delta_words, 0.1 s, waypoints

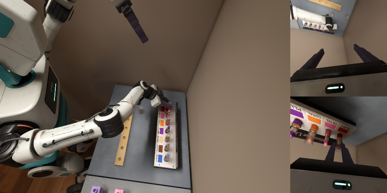R 187 768 547, 71 69 12, -17 0 99, 24. L -8 309 573, 48 87 14, -28 0 96, 128. Base. Camera 858, 4 79 62, 100 -5 0

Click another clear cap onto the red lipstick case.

R left 2 up 3 ccw 1 tipleft 1 close 24 L right 0 tipaway 0 B500500500
